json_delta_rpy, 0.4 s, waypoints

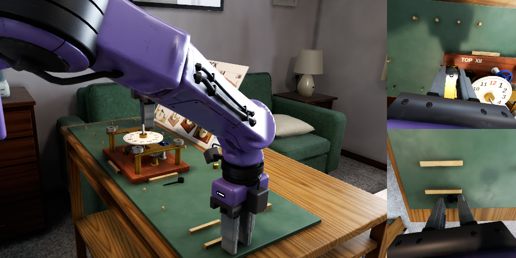R 447 -448 820, 0 0 -100, 99 17 0, 28. L 518 77 894, 0 0 -100, -10 -99 0, 26. Base. Camera 109 -820 1179, 52 80 -30, 84 -54 3

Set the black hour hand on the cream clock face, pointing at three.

{"right": {"position": {"x": -0.1, "y": -0.1, "z": -0.1}}, "left": {"position": {"x": 0.0, "y": -0.2, "z": 0.0}, "rotation": {"roll": -0.1, "pitch": 0.3, "yaw": -16.2}, "grip": 0.00}}
